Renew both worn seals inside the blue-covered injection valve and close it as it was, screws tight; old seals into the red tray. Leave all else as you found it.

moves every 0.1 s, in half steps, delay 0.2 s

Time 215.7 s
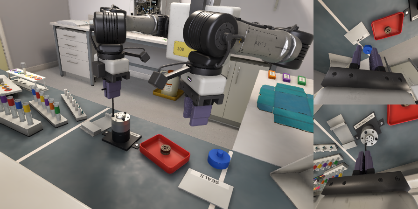C527 R471570387500600500560500420003e457529467 L523564350500600500471500596024e589531397

R500500500500612500500
R500500500500614500500
R500500500500614500500
R500500500500610500500e499496502
R500500500498592499500
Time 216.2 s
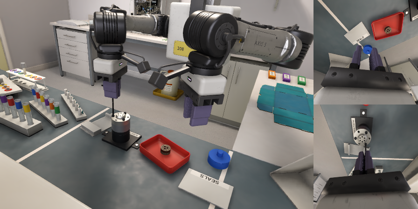C527 R471570387500600500463500407003e457529467 L523564350500600500471500596024e589530397

R500500500500568500500
R500498500500526500500
R500494500500490500500
R500492500500482500500
R500492500500488500500
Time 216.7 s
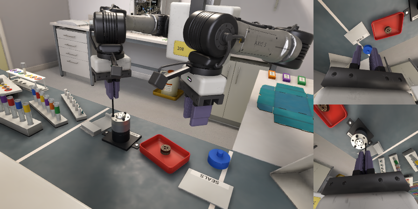C527 R471570387500600500413500451003e457529468 L524564350500600500471500596024e589530397

R500496500500474500500
R500498500500450500500
R500500500500422500500e503494499
R500500500500402500500
R500498500500392500500
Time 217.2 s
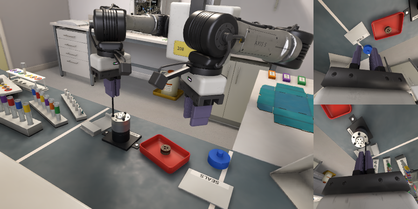C527 R470569387500600500428500431003e457528468 L524564350500600500471500596024e589530397

R500500500500390500500
R500500500500390500500
R500500500500390500500e500498500
R500500500500390500500
R500500500500390500500
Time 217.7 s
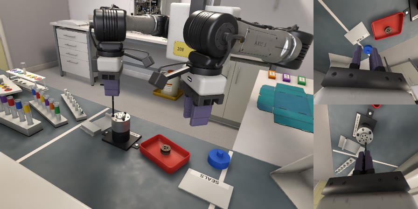C527 R471569387500600500514500401003e457529467 L524564350500600500471500596024e589531397

R500502500500390500500
R500500500500390500500e499500502
R500500500500390500500
R500500500500390500500
R500502500500390500500
